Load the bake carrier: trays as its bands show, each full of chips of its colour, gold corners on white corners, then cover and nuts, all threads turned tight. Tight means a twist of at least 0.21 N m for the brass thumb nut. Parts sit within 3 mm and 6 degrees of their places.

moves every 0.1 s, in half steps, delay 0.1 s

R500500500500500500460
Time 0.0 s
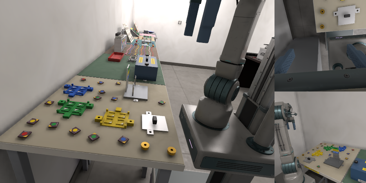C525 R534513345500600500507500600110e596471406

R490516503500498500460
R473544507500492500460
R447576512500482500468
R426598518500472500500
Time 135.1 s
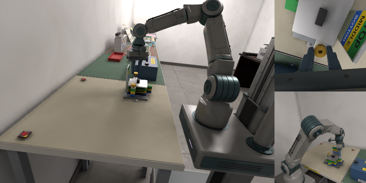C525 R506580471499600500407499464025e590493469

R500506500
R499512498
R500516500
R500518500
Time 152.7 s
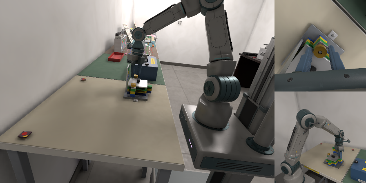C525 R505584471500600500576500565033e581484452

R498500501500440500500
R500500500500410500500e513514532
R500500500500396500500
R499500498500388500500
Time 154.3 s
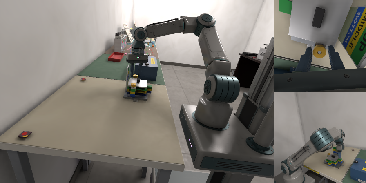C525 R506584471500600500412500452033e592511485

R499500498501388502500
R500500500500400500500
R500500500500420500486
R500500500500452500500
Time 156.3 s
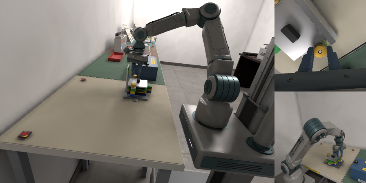C525 R506584471500600500435500576026e589495470

R498502499500614500500
R498502501500614500500
R498502501500616500500
R500502500500616500500
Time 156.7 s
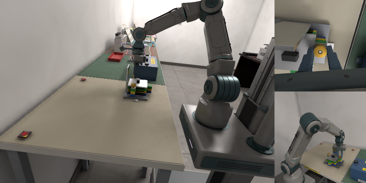C525 R505584471500600500508500600026e585488461

R500502500502612499500e477474452
R500502500501600498504
R500500500499580498510
R500500500500548500509
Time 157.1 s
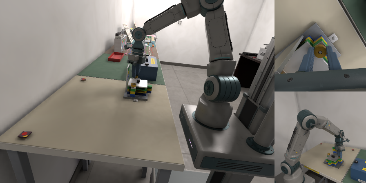C525 R505584471500600500570500572035e581484454

hold
R500500500
hold
hold
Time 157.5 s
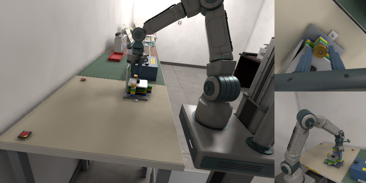C525 R505584471499600500576500565034e581484453

hold
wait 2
R500500500500468500500e502504506
R500500500500434500500
R500500500500402500500
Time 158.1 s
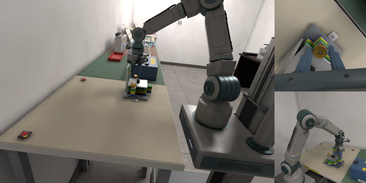C525 R505584471499600500560500580034e582485454

R502500499500384500500
R500500500500374500500e521526546
R499500498500372500500
R499500498500372500500
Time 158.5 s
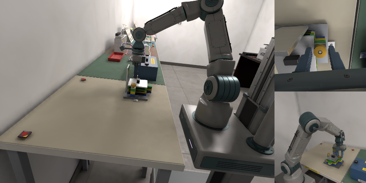C525 R505584471500600500482500598034e586490464

R500502500500372500500
R501500502500372500500
R500500500501372502500
R499500498501372502500
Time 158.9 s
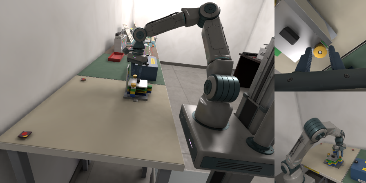C525 R505584471500600500418500557034e589497472

R499500498500374500500
R498500499500374500500
R500500500500372500500
R502500499500372500500
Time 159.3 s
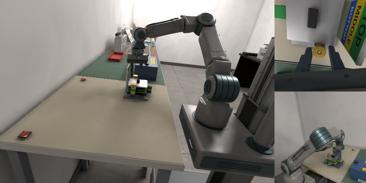C525 R505584471499600500407500463034e592510485

R500500500500374500500
R498500499500390500500
R500500500500410500486
R500500500500446500500
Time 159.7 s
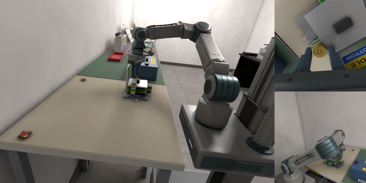C525 R506584472500600500458500409026e592520491

hold
hold
R499500498500506500491
R499502498500532500500
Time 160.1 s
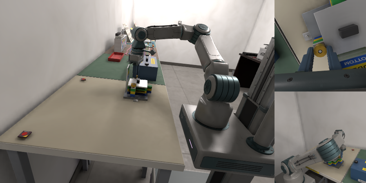C525 R506584472500600500466500406026e592521491

R499502498500564500500
R501502498500598500500
R501502498500618500500
R501502498500626500504
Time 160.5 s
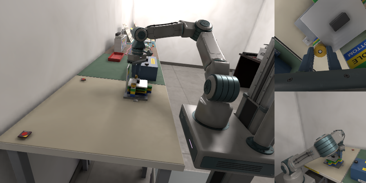C525 R506584472500600500420500440025e592513486

R501502498500628500500
R499502498498630501500
R499502496498630501500
R499502496499630498500
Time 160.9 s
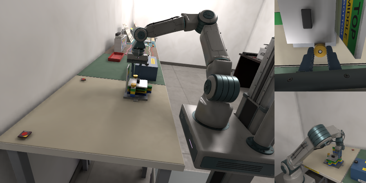C525 R506584472499600500403499524025e591502478

R499502498499630498500
R499502498499630498500
R498502499500628500500
R498502499500628500500
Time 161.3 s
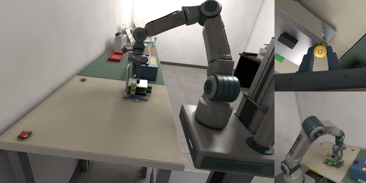C525 R506584471500600500457500590025e587492467

R498502499500628500500
R498502501500630500500
R498502501500626500500
R498502501500612500500e476478457
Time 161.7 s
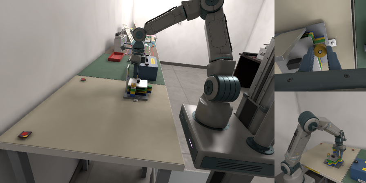C525 R506584471500600500532500595025e584487460

R498502501500590500510
R498502501500554500509
hold
R501500502500504500500
